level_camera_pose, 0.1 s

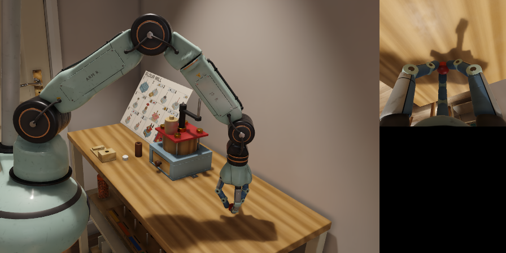R 161 590 876, 0 100 0, 91 0 -42, 18, tips 0 -16 146, 15 8 146, -15 8 146. Base. Camera 641, 2 36 93, 100 -5 0
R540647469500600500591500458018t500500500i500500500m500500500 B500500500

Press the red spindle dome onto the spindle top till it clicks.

R540632469500600500591500458003t500509496i488493493m512493494
